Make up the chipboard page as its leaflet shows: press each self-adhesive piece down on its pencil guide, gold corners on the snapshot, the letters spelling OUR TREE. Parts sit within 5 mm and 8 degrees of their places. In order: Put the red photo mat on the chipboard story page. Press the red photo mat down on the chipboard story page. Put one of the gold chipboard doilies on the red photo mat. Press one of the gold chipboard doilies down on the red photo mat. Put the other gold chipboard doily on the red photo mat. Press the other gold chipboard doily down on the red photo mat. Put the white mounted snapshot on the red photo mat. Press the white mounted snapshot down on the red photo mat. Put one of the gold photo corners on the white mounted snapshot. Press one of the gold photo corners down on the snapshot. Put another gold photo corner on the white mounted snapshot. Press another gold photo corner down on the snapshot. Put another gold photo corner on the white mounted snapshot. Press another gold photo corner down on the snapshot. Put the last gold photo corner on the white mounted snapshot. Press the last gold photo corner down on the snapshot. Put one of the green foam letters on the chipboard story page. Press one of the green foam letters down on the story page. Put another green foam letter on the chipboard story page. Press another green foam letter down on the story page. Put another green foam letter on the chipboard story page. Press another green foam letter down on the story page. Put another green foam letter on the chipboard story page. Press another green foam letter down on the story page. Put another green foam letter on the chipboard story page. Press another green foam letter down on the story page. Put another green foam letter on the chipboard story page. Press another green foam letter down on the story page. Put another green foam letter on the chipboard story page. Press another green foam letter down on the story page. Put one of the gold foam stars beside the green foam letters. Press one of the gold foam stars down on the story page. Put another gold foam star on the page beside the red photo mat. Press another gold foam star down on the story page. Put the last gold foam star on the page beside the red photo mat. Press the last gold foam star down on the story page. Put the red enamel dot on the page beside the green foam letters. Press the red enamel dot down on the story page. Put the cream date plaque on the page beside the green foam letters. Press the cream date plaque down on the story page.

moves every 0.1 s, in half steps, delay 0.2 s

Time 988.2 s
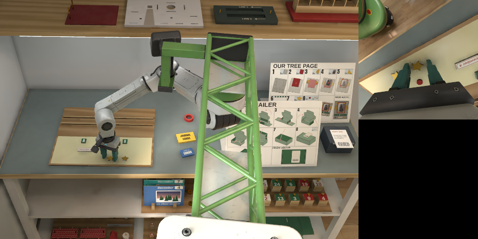C544 R437854552500600500405500531042e503757581

hold
R500500500
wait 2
R500480500
R501464507
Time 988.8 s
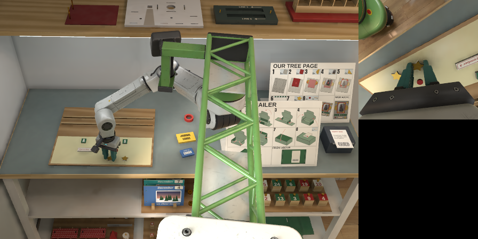C544 R437854552500600500405500531028e503757581

R504460541
R509472584
R510484617
R512492632
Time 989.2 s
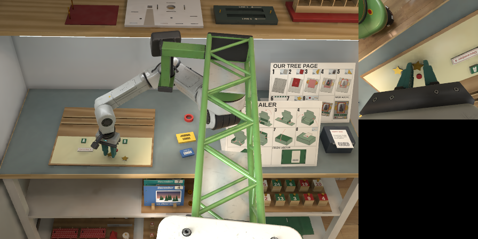C544 R437848557500600501405500531028e507752584

R519498636
R526500635
R532500633
R536500632
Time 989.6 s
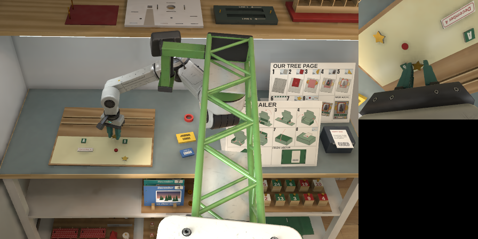C544 R441847585500600500405500531028e516753587

R545500630
R555500626
R568500620
R579500611
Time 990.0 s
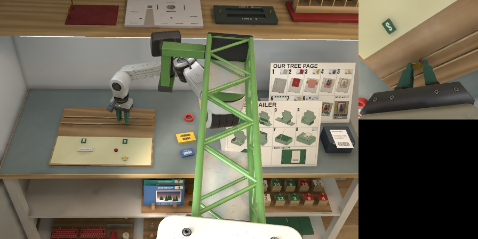C544 R450847612500600500405500531028e522755589

R591500601502498499500
R602500592504498499500
R611500581507498499500
R619500569507496499500
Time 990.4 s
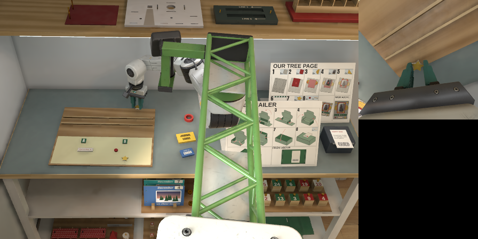C544 R467847635500600500405500530028e530757590

R625500557507496496500
R629500550507496496500
R631500543509496498500
R634500541509498498500
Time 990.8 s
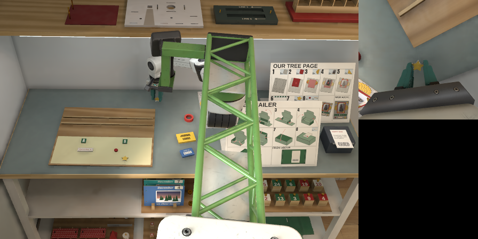C544 R493847649502600506404500528028e548755592

R633498539509498498500
R632498540507496496500
R628498543506498498500
R620500545504498499500
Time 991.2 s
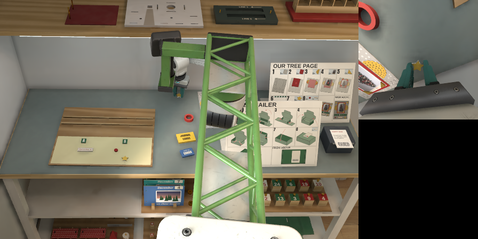C544 R521847657503599512403500526028e566754590

R592506534
R561514522
R528512511
R510504505
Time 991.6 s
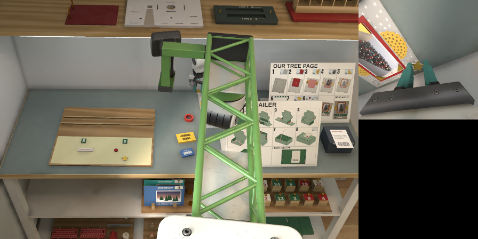C544 R543848665503599514403500524028e572757587

hold
hold
hold
hold
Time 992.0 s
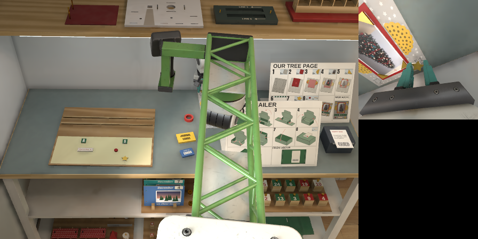C544 R546849666504599514403500525028e571758587

hold
R497498500
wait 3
R501512504
R501526510498500501500
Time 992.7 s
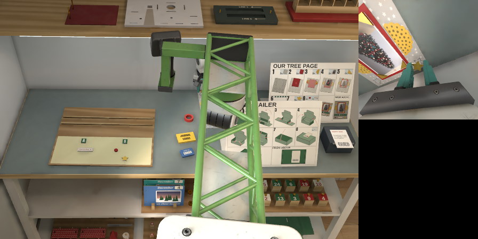C544 R545849666504599514403500525028e571758587

R499530508
R501522504500500500510
R501512502500500500506
hold
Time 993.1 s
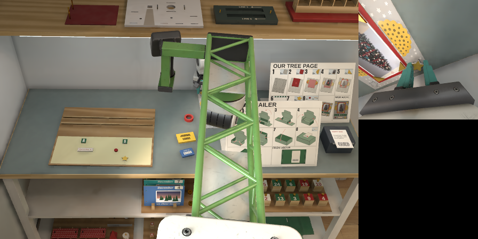C544 R545853668503599513403500524028e565762587

hold
hold
hold
hold
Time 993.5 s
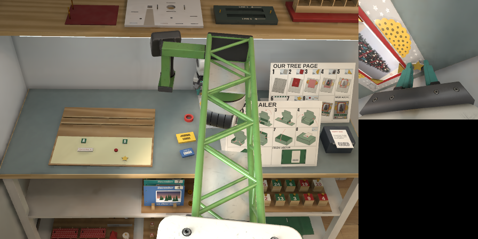C544 R546855668503599513403500524034e565763587

hold
R505490509510500497500
R509484516517500496466
R508486512513500497500
hold
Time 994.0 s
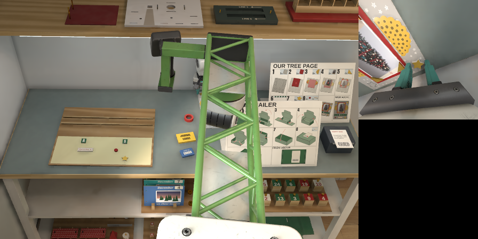C544 R546853670505598520403500525034e568761587

hold
hold
hold
hold
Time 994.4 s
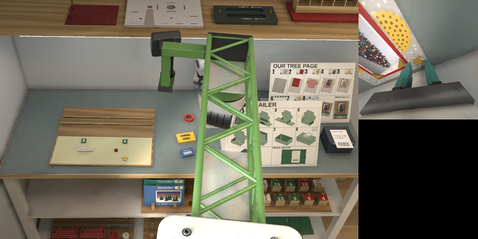C544 R547852670505598521403500524029e569760587

hold
hold
hold
R500500500
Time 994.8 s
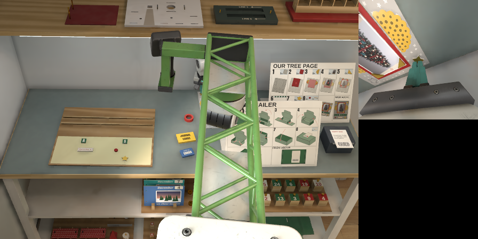C544 R547852670505598521403500524000e569760587

R500508500
R500514500
R499512498
hold
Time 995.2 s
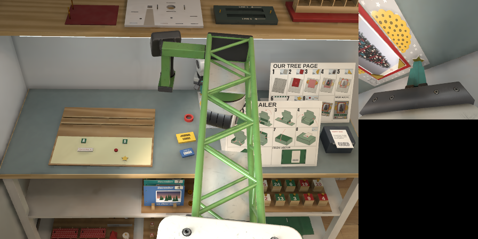C544 R547854670505598521403500525000e568761587

hold
R500480494
R498458486500500500540
R497454450497502500540
R492476407493502501540
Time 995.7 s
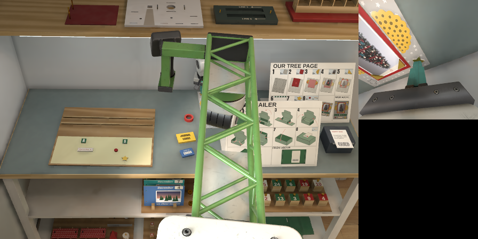C544 R547851669505598521403500524000e572757587

R489490378490502503540
R481496367490504503533
R474500362490504503500
R467502363488502502500
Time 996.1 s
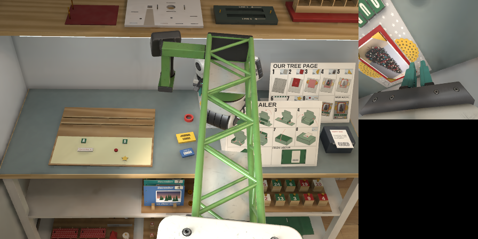C544 R545846650504598517403500526024e588748583

R461500365488502502500
R453500367490504503500
R445500371490504503500
R436500376490502503500
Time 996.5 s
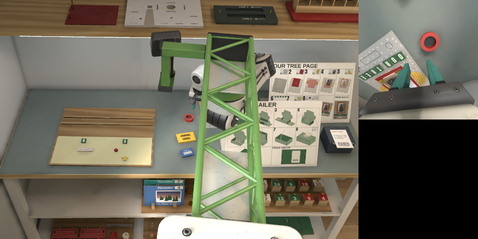C544 R537847622503599510404500528043e595743580

R429498379491502502500
R423498385491502502500
R415498391491502502500
R408500397493502501500e433536526
